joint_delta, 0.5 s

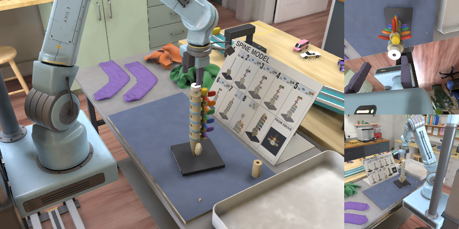R joints -30 23 -56 114 6 64 126, 464 -103 339, 0 0 -100, -3 -100 0, 72. Torso joints 574. Base. Camera -48 -874 871, 39 72 -58, 87 -49 -2

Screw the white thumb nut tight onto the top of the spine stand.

R417400440475362597556500
